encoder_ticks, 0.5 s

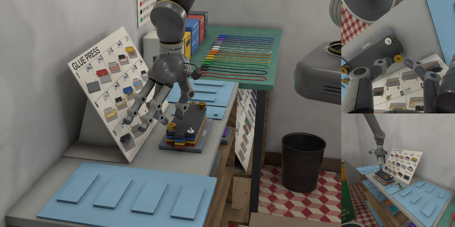R joints -37 31 -11 120 1 34 -64, 468 207 101, 0 -1 -100, 28 96 -1, 29, tips 0 -27 176, 30 125 157, 0 25 178, -30 125 157. Torso joints 853. Base. Camera -162 1225 616, 49 -78 -39, -85 -52 -1
1629,2402,1923,3415,2063,2439,1319,29,0,-27,176,30,125,157,0,25,178,-30,125,157,853,0,0,2048

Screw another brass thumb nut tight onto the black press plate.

1779,2419,2094,3415,1892,2407,773,29,0,-27,176,30,124,157,0,25,178,-30,125,157,852,0,0,2048
